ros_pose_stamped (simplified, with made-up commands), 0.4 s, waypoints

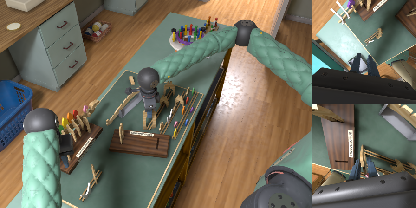R 701 125 124, 0 0 -100, 84 -54 0, 20. L 627 565 276, 0 0 -100, -46 -89 0, 20. Camera 77 653 1069, 50 -46 -73, -67 -74 0
right_pose: {position: {x: 0.7012, y: 0.1253, z: 0.1244}, orientation: {x: 0.878, y: 0.479, z: 0.001, w: 0.001}}
right_gripper: {position: 0.0198}
left_pose: {position: {x: 0.6273, y: 0.5655, z: 0.2756}, orientation: {x: 0.971, y: -0.237, z: -0.002, w: 0.002}}
left_gripper: {position: 0.0202}

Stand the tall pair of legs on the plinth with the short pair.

right_pose: {position: {x: 0.7010, y: 0.1260, z: 0.1227}, orientation: {x: 0.878, y: 0.479, z: 0.001, w: 0.000}}
right_gripper: {position: 0.0000}
left_pose: {position: {x: 0.6270, y: 0.5654, z: 0.2758}, orientation: {x: 0.971, y: -0.237, z: -0.002, w: 0.002}}
